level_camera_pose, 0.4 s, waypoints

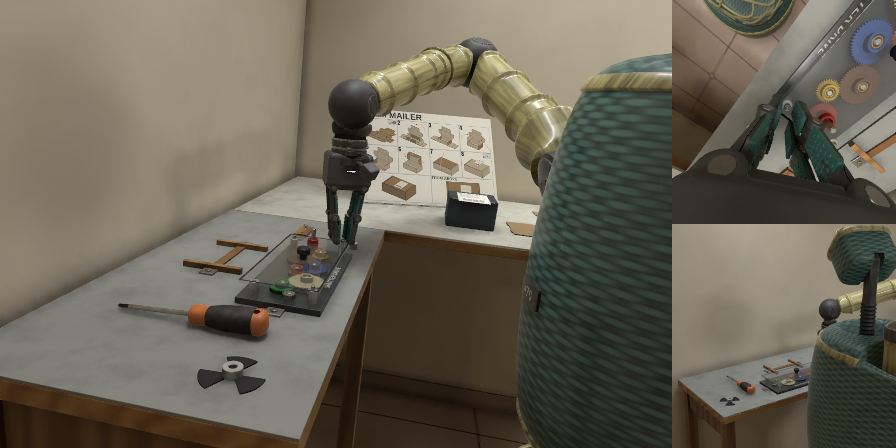R 32 242 886, 1 100 0, -98 1 -22, 15. Base. Camera 293, 2 25 97, 100 -9 0
R508560471501600500402501478015 B500500500

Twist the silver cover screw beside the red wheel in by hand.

R506561470500600500451501413015
